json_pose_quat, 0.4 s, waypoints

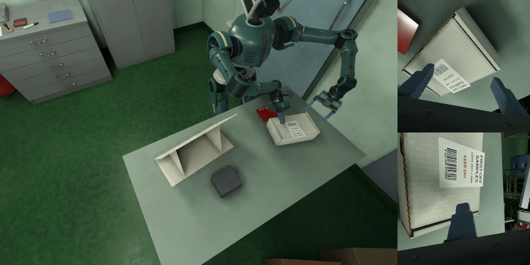R 464 4 116, 69 8 -72, 72 9 69, 0. L 513 176 157, 2 -32 -95, 91 39 -11, 96. Base. Camera 868 -707 988, -50 23 -83, 41 91 1
{"right": {"position": [0.464, 0.004, 0.116], "rotation": [0.250, 0.614, 0.695, 0.277], "gripper": 0.000}, "left": {"position": [0.513, 0.176, 0.157], "rotation": [0.097, 0.537, 0.828, -0.130], "gripper": 0.096}, "base": [0.000, 0.000, 0.000]}

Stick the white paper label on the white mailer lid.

{"right": {"position": [0.474, 0.000, 0.090], "rotation": [0.247, 0.614, 0.698, 0.276]}, "left": {"position": [0.527, 0.091, 0.135], "rotation": [0.038, 0.713, 0.684, -0.152], "gripper": 0.106}}
